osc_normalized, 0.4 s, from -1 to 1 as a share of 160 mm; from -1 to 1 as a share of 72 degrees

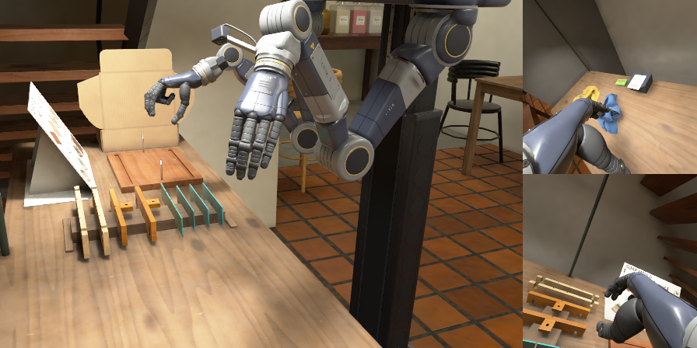R 418 -345 1013, 44 5 -90, 83 -42 38, 45, tips 15 16 124, 24 74 125, 6 78 125, -10 40 67, -21 39 59. L 553 198 1071, 9 -12 -99, -74 -67 2, 96, tips 15 12 123, 21 -106 124, 4 -106 125, -13 -107 122, -28 -104 102. Base. Camera 1014 843 1328, -58 -74 -34, -80 61 3

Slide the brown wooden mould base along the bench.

[0.000, -0.302, -0.154, -0.003, -0.067, -0.355, 0.40, 0.000, 0.023, 0.001, 0.000, -0.017, 0.000, 0.000, -0.032, 0.001, 0.000, 0.000, 0.000, 0.000, 0.000, 0.000, 0.000, 0.002, 0.000, 0.000, 0.000, 0.000, -1.00, 0.000, 0.000, 0.000, 0.000, 0.000, 0.000, 0.000, 0.000, 0.000, 0.000, 0.000, 0.000, 0.000, 0.000, 0.000, 0.000, 0.000, 0.000]
